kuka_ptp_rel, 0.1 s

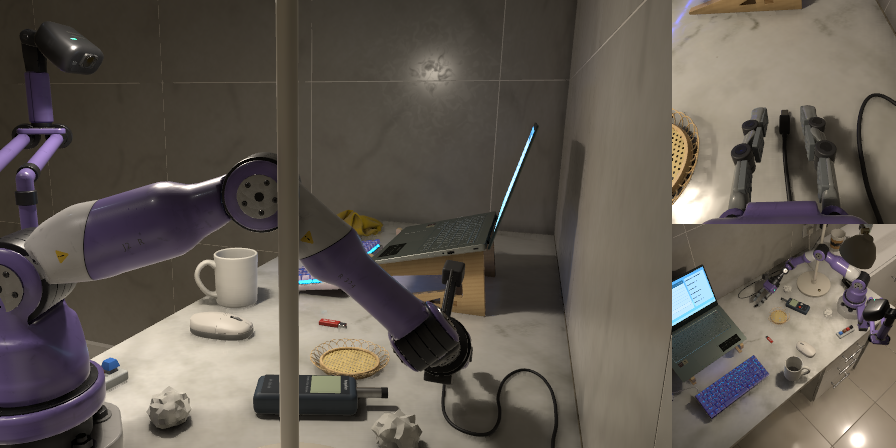R joints 24 64 76 -57 4 134, 493 19 32, 60 65 -47, 73 -69 0, 30. Camera 63 -537 356, 41 89 -21, 91 -42 1

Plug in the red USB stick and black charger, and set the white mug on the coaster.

PTP_REL {A1 -0.18, A2 0.86, A3 0.08, A4 0.43, A5 -1.00, A6 -0.49}
